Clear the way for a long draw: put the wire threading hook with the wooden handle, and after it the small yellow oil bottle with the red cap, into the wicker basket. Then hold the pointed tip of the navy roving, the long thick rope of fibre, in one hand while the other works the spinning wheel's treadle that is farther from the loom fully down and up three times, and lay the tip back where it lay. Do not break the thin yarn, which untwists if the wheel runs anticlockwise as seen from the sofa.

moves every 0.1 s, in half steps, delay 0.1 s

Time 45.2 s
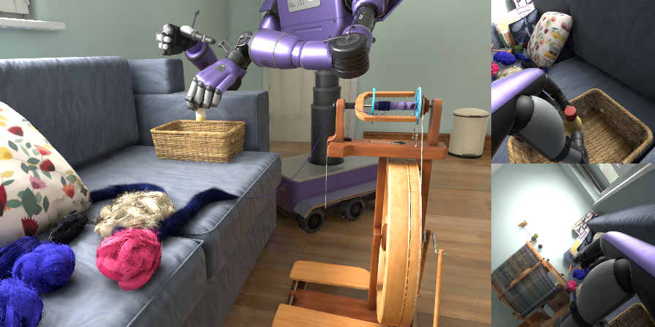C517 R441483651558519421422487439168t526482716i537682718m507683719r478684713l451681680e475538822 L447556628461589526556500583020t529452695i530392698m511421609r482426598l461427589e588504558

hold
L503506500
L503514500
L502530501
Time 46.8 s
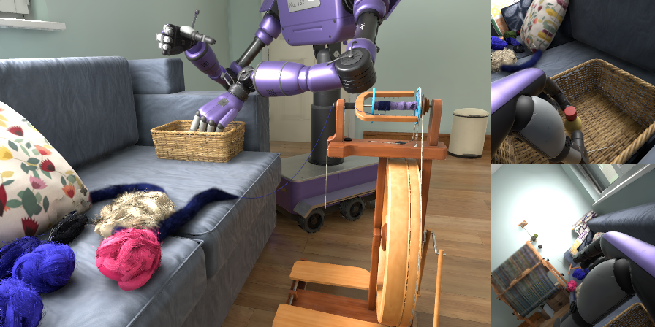C517 R441483651558519421422487439168t526482716i537682718m507683719r478684713l451681680e475538822 L447589627461588527557500582020t529452695i530392698m511421609r482426598l461427589e595517564

L503504500500500500500t500496499i500505498r500499499
Lt500499500i500502500
Lt500500499i500499500r500501500
Lt499502505i500498500r500501500
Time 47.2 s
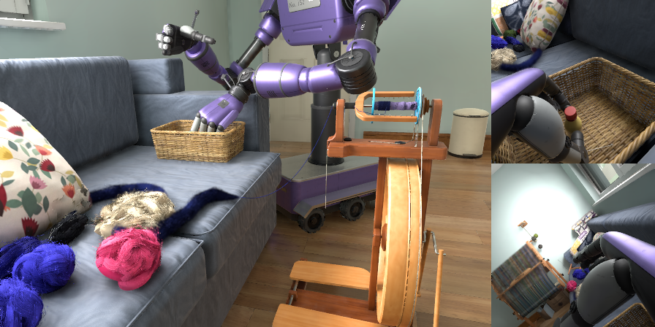C517 R441483651558519421422487439168t526482716i537682718m507683719r478684713l451681680e475538822 L448591627461588527557500582021t528453695i530392698m511421609r483425598l461427589e595518564

Lt501499507i500497499
Lt500501510i500496500
Lt499508514i496485510m500502509r500502507l501503506
Lt498514515m500501510l501502505
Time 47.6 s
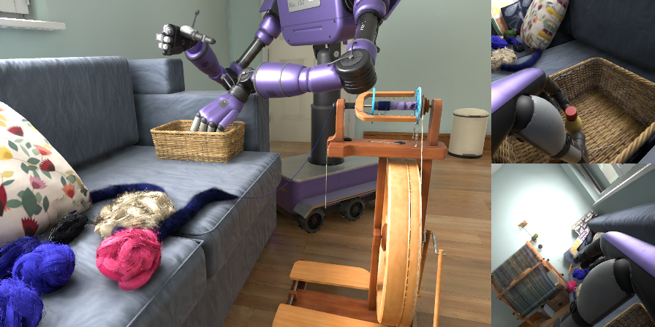C517 R441483651558519421422487439168t526482716i537682718m507683719r478684713l451681680e475538822 L448591627461588527557500582025t528455705i530387699m511421610r483426599l461427589e595518564

Lt498506505i498492507m500501510r500502512l501503509
Lt500497495m499500510l501501506
Lt499494490m499501509r500501508l500499505
Lt499501493m500501506l501500503
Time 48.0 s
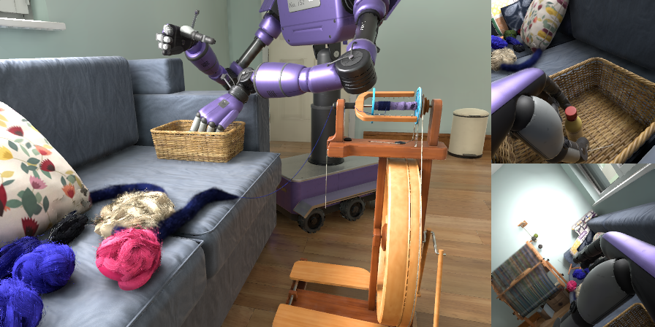C517 R441483651558519421422487439168t526482716i537682718m507683719r478684713l451681680e475538822 L448591627461588527557500582035t528460712i527375709m511423625r483429612l462430599e595518564

Lt499502497m500500503l500500503
hold
Ll501501502
Ll501501501
Lr500500501l501501501
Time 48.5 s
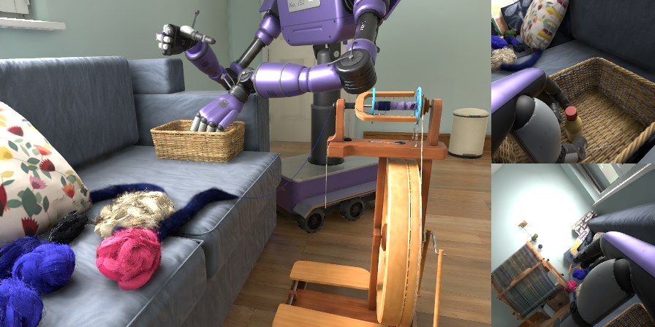C517 R441483651558519421422487439168t526482716i537682718m507683719r478684713l451681680e475538822 L448591627461588527557500582036t526461707i527375709m511424629r483430615l463431604e595518564

hold
L500492500
L502484501
L503470500e486486495
L504458498
L505442497
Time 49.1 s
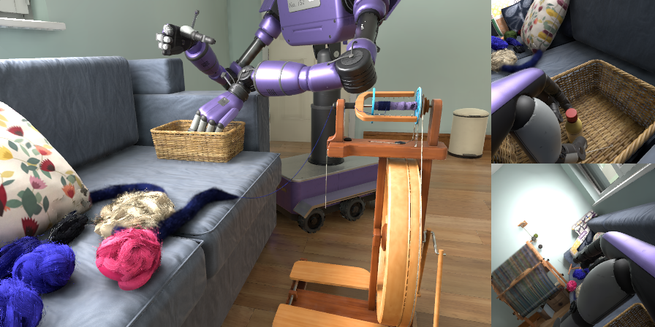C517 R441483651558519421422487439168t526482716i537682718m507683719r478684713l451681680e475538822 L448588627461588527557501582036t526461707i527375709m511424629r483430616l463431604e595517564

L507428498e485474487
L507414492e483464483
L509412487e486462480
L511414472e498458475
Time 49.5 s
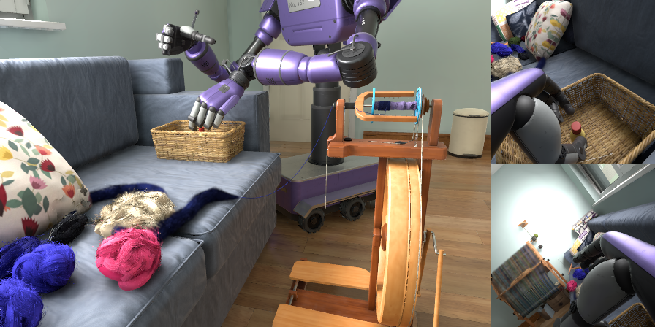C517 R441483651558519421422487439168t526482716i537682718m507683719r478684713l451681680e475538822 L449573626460588526556501583036t526461707i527375709m511424629r483430616l463431604e594511560

L514420454e511456470
L515428431e529452461
L518442418e538452459
L516452418e539458465
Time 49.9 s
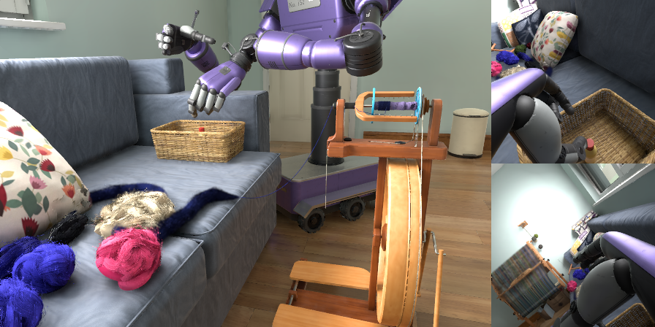C517 R441483651558519421422487439168t526482716i537682718m507683719r478684713l451681680e475538822 L451558619460588526556501583036t527461707i527375709m511424629r483430616l463431604e598501552

L514460430e534466474
L511470451
L506480468
L505492486
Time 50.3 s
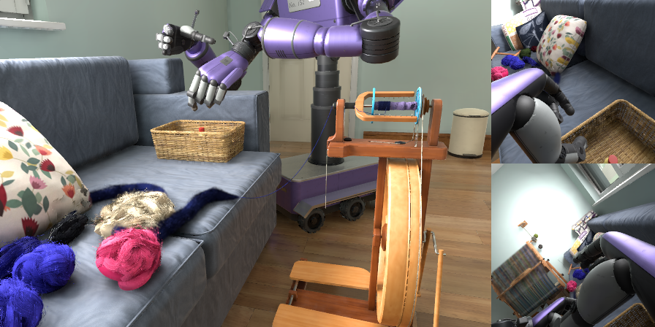C517 R441483651558519421422487439168t526482716i537682718m507683719r478684713l451681680e475538822 L454548602461588527557500582036t527461707i527375709m511424629r483430616l463431604e607493545

hold
hold
L502498501
hold
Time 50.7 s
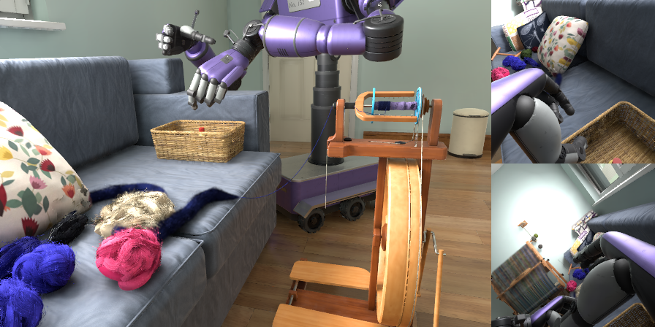C517 R441483651558519421422487439168t526482716i537682718m507683719r478684713l451681680e475538822 L455547600461588527557500582036t527461707i527375709m511424629r483430616l463431604e609492545

Ri498500500m500488500r500497500
Ri495500500m500455491r500466500l501486507
Ri492500499m501414458r501411475l506438509
Ri492500499m503415422r504397424l512396474
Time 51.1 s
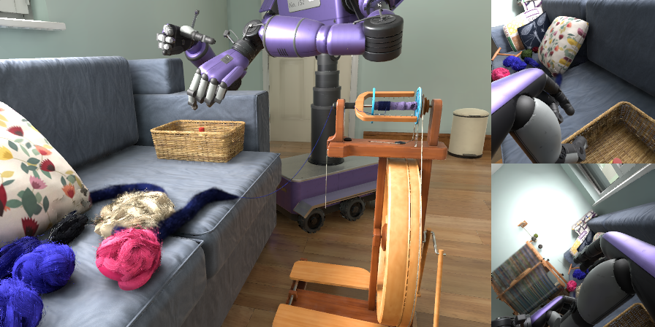C517 R441483651558519421422487439168t526482716i535682718m507673719r478680713l451680680e475538822 L455547600461588527557500582036t527461707i527375709m511424629r483430616l463431604e609492545

Rm504452434r504437411l511412423
Rm502486467r502482445l506461426
Rm501497488r501499485l500496462
Rm500499491r501500496l500504489
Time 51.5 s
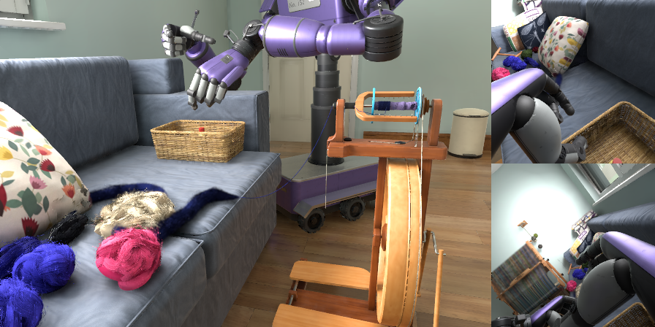C517 R441483651558519421422488439122t526481716i526682717m510577639r482570624l463565618e474538822 L455547600461588527557500582036t527461707i527375709m511424629r483430616l463431604e609492545

Rr501500496l501502494
R504500495r500500496l501501495 L503498497500498500500
R508502485500502506500r500500496 L508498485498496499500
R515506468502504510500t500507501i500485502r500501497 L513500466500492497500t501496495i502507489
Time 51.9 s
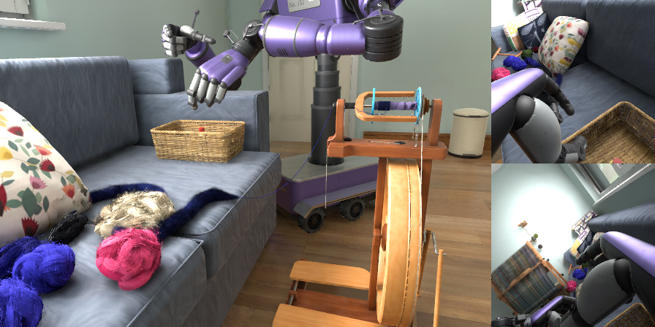C517 R441483650558519421422487439122t526481716i526682717m510576630r483569619l463568606e475538821 L455547599461588526556500583036t527461707i527375709m511424629r483430616l463431604e609492545

R523510446502508515500t500512501i500481502 L522502445500486497500t503490490i502508492e510494495
R529516427504510522500t500513501i500484501 L529506424498482496500t501491497i500503500m500500499r500500498l500500499e515490492
R535520414505510528500t500513500i500488500 L534506410498478493500t499503500i500500497m500500501r499500500l500501500e518490492
R536522410506510532500t500513500i500488500 L533506404498478493500t500502497i501502496m500500501e515492495
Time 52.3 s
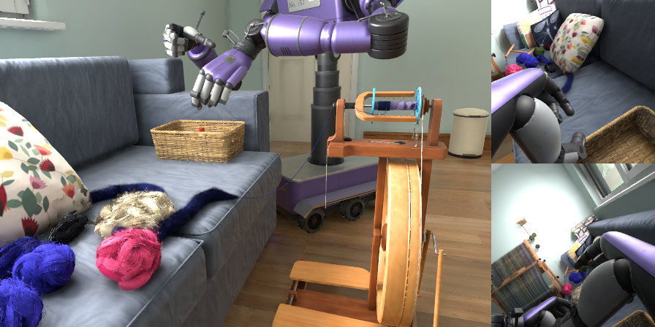C517 R445486639553527419421480442100t527493717i526663719m510576630r483570616l463568605e475539814 L459548588461589522548500588024t529453700i528381702m511424629r483430616l463431604e613490543

R536524410507510535500t500512500i500488500 L534504400498476493500t501500494r500500501l501500501e512492495
R537522412507508535500t500513500i500488500e489480440 L534506400497476492500t501496495i500502499e507492495
R534524415507504535500t500512500i500488500e478470449 L534506400495474493500e503494497
R532522424508502536500t500511500i500488500 L533506404495476493500t500498500e498496499
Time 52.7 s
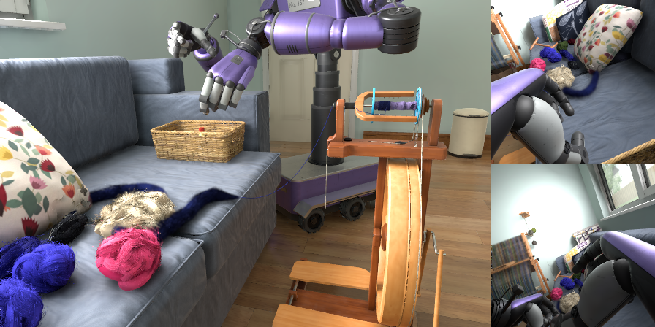C517 R451493620540542419426463444075t527510718i526647719m510576630r483570616l463568605e475538800 L466550566462591515532498595025t529454696i529383698m511424630r483430616l463432604e620487541

R532526427508500536500t500511500i500488500 L535506408495476493500t500499502i501504499m500500499r500500499l500500499e494500500
R529524430508498536500t500511500i500488500 L532506409495476493500t501493500i502510497m500500495r500500495l500500496e490500502
R528522434507496535500t500510500i500488500 L532504406495476493500t500502500i500501500m500500501r500499500l501500500e487500502
R527520441507496535500t500510500i500489500 L533504401495476493500t500501499i499497501r500500502l500500502e485500502
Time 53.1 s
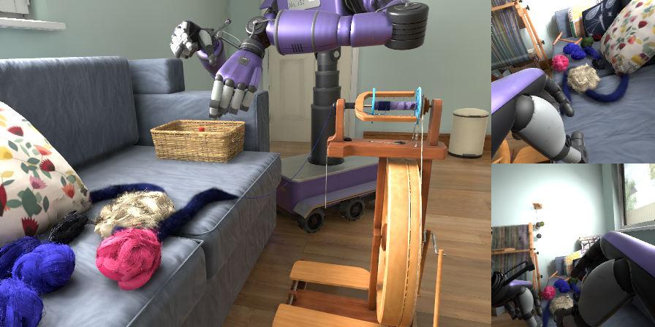C517 R456499605530555422437450441055t527523718i527633719m510576630r483570616l463568605e472532788 L473552548464593507517499599021t529452697i530386697m511424629r483430615l463432604e624484539

R525520447506494532500t500510500i500495500 L533506401497474492500e482502503
R522518450506492532500t500510500i500496500 L532506403495474493500e478504504
R522518450505492534500t500501500e459440467 L533504404494476492500e475504505
R523520449505490534500t500508499i500488498m500500497r499501497l500501497e453428469 L533506407494476492500e472506505
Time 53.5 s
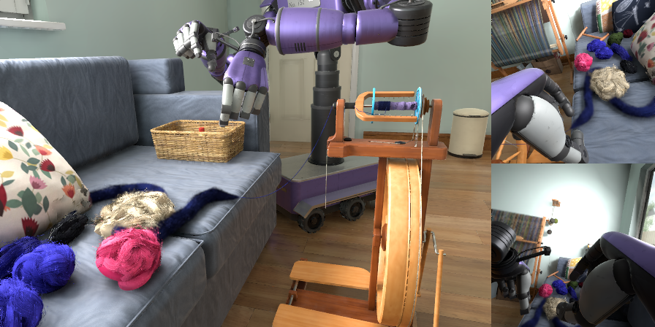C517 R461505591517566427457438434035t527538718i527622720m511576630r483570616l463568605e469525779 L481554523468595499496500600021t529452696i529385698m511424630r483430616l462432605e625482538

R519522450505490534500t500504500i499498500m500501500r499500499l500500499e461432466 L530504414495478493500e471508506
R519520453505488534500t500512498i500493498m500500498r500500497l500500498e469436462 L522502432495482496500e471510506
R523518456505486534500t500501501i499504501m500500502r500500501l500500501e463422463 L517500454494488498500e469510508
R521518457505486534500t500499501m500500502e461408463 L510500474494492498500
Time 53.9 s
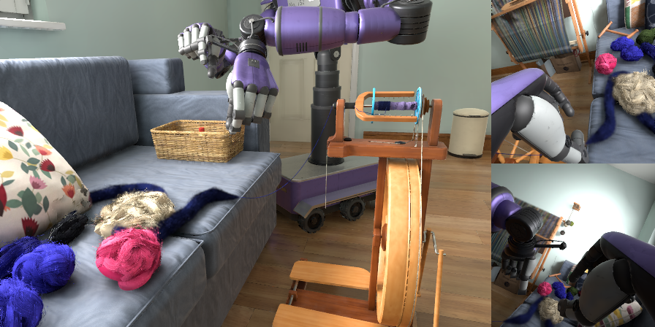C517 R465510580505572431480433428025t526545717i527617719m511576628r483570614l463568603e461511772 L487555505473596494481501598021t529451696i529385698m511424630r483430616l462432605e624481538

R517518459505486534500i500504501
R517518462505486531500t500499500m499501501
R517516465505486528500
R514512472503488524500
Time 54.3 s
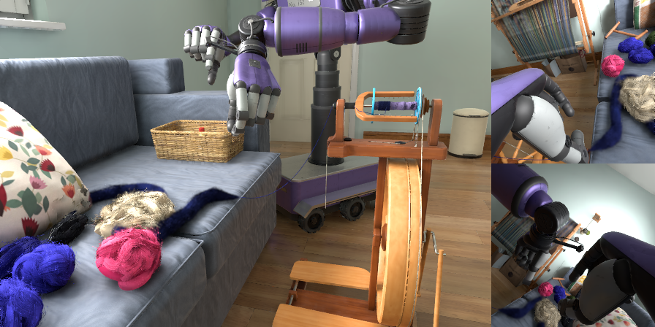C517 R468515571493575434505434425028t526544718i527620720m511576630r483570615l462569604e455495764 L489555501475596491478503597021t529451696i529385698m511424630r483430616l462432605e624481538

R507508482501492517500
R504504493501496508500
R504502498
Rm499500500
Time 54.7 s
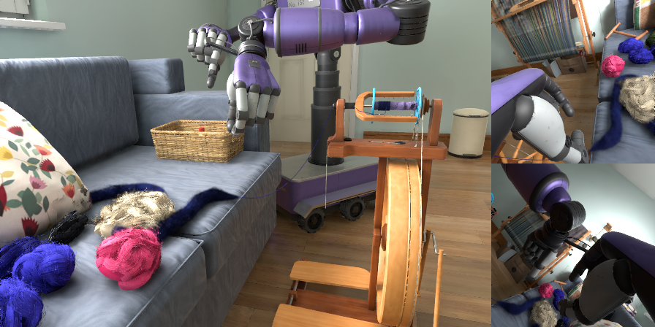C517 R469517566487574435518437425028t526544718i528620720m510576630r483570615l462569604e454487759 L488556501475596490478504597021t529451696i529385698m511424630r483430616l462432605e623482538

hold
Ri501500500
Rm499500500
R506498502
R509498502m499500500
R509498502i501500500m498500500
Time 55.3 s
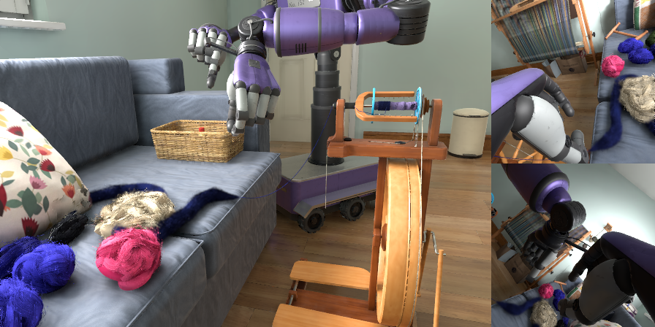C517 R469517566487574434518437425028t526544718i529620720m509576630r483570615l462569604e454487759 L488556501475596490478504597021t529451696i529385698m511424630r483430616l462432605e623482538

Rm499500500
Ri501500500
hold
Ri501500500
Rm499500500 Le479520508
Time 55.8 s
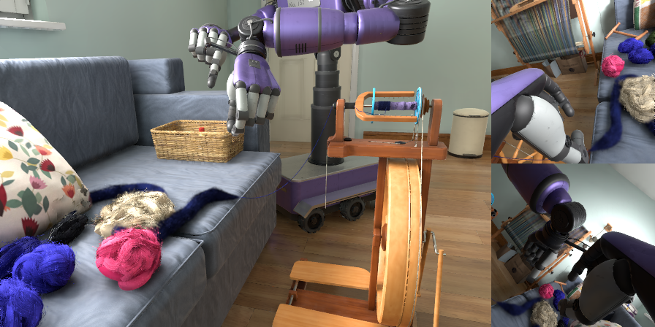C517 R470517566487574434518437425028t526544718i531620720m508576630r483570615l462569604e454487759 L488556501475596490478504597021t529451696i529385698m511424630r483430616l462432605e623482538

Le478538516
Le479552521
Le477554523
Le477554523
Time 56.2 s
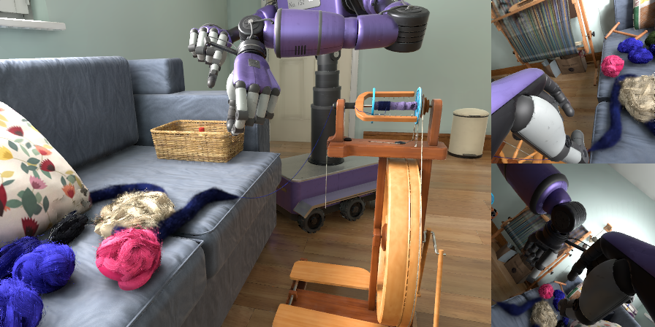C517 R470517566487574434518437425028t526544718i532620720m507576630r483570615l462569604e454487759 L488555501475596491478503598021t529451696i529385698m511424630r483430616l462432605e623487540

Le476556527
Le475558529
Le474556530
Rm499500500 L502500501e472558532
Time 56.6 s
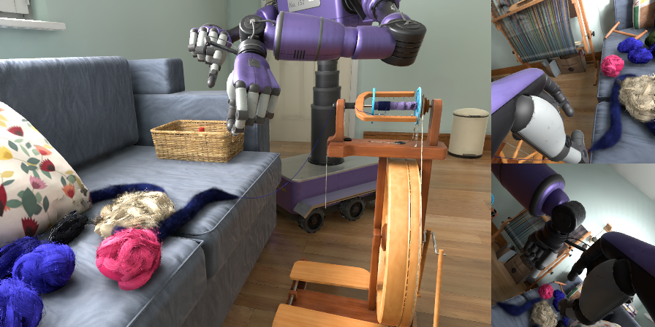C517 R470517566487574434518437425028t526544718i532620720m507576630r483570615l462569604e454487759 L489555501475596491478503598021t529451696i529385698m511424630r483430616l462432605e623496544

R504498501i500501500 Le470558535
Le468556536
Le469554539
Le468546533
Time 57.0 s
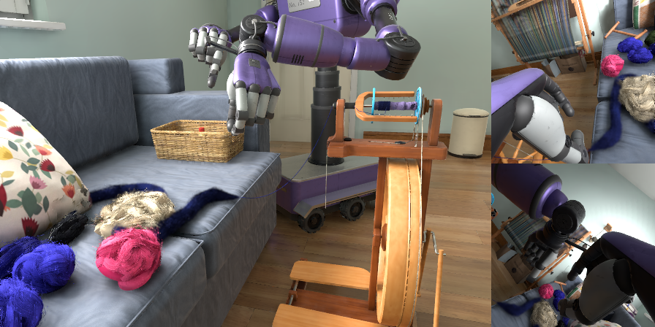C517 R470517566487574434518437425028t526544718i533620720m507576630r483570615l462569604e454488759 L488555501475596492478503598021t529452696i529385698m511424630r483430616l462432605e622507549

Ri501500500m499500500
hold
hold
hold
